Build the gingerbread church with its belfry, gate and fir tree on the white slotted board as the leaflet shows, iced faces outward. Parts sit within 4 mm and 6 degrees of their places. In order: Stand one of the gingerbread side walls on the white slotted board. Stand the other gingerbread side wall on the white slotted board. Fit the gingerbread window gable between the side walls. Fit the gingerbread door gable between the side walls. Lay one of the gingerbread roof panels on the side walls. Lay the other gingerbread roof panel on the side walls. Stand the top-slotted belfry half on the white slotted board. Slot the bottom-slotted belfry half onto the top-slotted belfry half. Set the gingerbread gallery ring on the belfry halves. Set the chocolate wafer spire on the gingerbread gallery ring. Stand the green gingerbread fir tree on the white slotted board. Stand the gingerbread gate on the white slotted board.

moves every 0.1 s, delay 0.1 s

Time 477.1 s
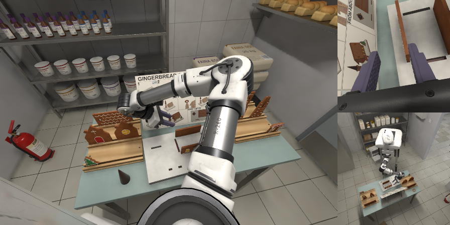C547 R498621352573565520526500404042e533543323 E519547

R452475510500500501500
R453479510502500505500
R454483509504501510500
R455486508506501514500
R455487507506501516500
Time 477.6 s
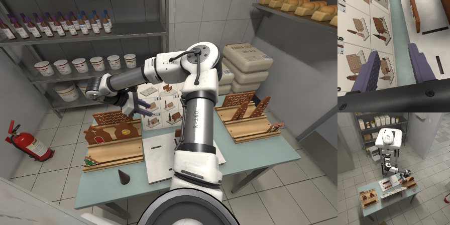C547 R473610356567571521525505403042e518540326 E519547

R452487505502501512500
R449487502497502506500
R451489497492502498500e449503502
R455492492491501493500e442498497
R457497486494500494500e445493491
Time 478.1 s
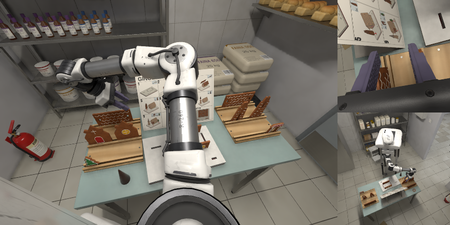C547 R451604357558579518521506402042e503541327 E519547

R460503481e457496491
R472511478
R485519478
R501528482
R511533486
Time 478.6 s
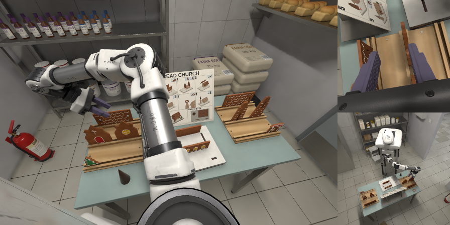C547 R434607347563577514521500402042e484542324 E519547

R517531493
R517524499
R511513501
R504505501
hold
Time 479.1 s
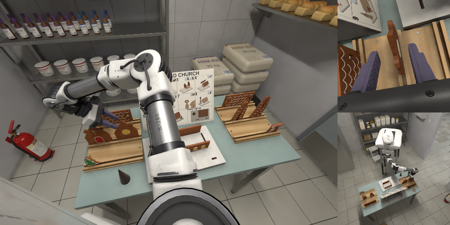C547 R440621344563577514521500402042e489546327 E519547

hold
R505505501
R510511502499501500500
R512514503
R511513503
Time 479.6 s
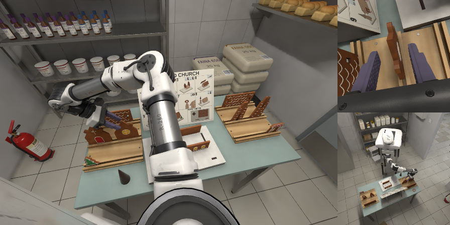C547 R443624345563577513520499402042e490547328 E519547

R510512502500500501500
R510512501
R510512502
R509511502
R507509501
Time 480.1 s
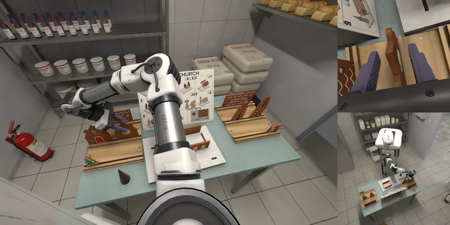C547 R448630346562577513520499402042e494549329 E519547

R506507501
R504504501
hold
hold
R500500500500500500466
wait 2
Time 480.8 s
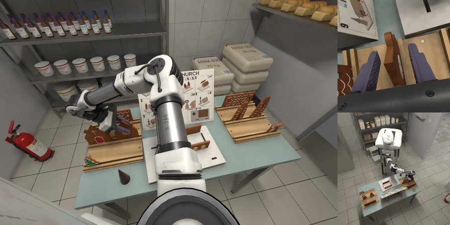C547 R451632346562577512520499402042e496550330 E519547

hold
hold
hold
hold
hold
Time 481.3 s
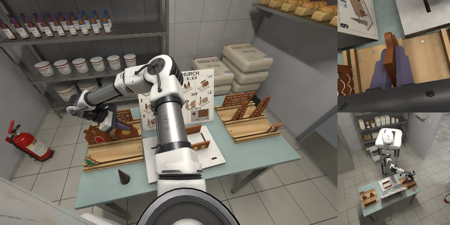C547 R451632346562577512520499402008e496550330 E519547

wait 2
R500487500
R500474500500499500500
R505466500499497500500
R512467501497495500500
R522468503496491500500
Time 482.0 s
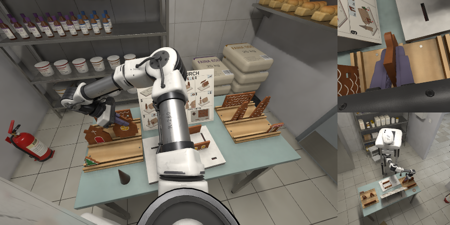C547 R452622346562577514523498403008e498545328 E519547

R530469503494486500500
R539470503493483500500
R544472504493482500500e555484485
R549475504493482501500e563494484
R551479504493483501500e567502482
